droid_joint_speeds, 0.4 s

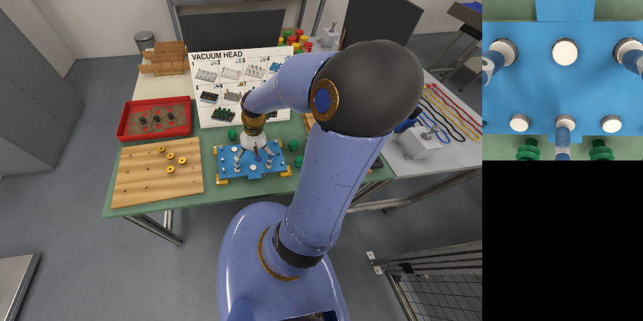R joints 12 10 22 128 -7 45 -45, 390 40 50, -2 -2 -100, 51 86 -3, 115, tips 0 -68 147, 60 35 147, -52 30 147. Torso joints 445. Base. Head -9 57. Camera 9 141 635, 53 -8 -84, -15 -99 0

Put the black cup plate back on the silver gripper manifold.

[-0.02, -0.22, -0.04, -0.01, 0.11, 0.10, 0.42, 0.19, 0.000, 0.000, 0.000, 0.000, 0.000, 0.000, 0.000, 0.000, 0.000, 0.000, 0.000, 0.000, 0.000, 0.00, 0.00]
